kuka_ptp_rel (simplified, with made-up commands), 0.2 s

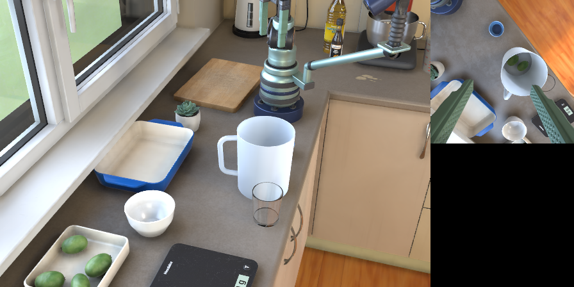R joints -51 -2 78 104 51, 212 267 420, 0 0 -100, 0 100 0, 80. Camera 901 1354 939, -36 -75 -55, -90 44 -1

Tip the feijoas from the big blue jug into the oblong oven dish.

GRIP(76.9)
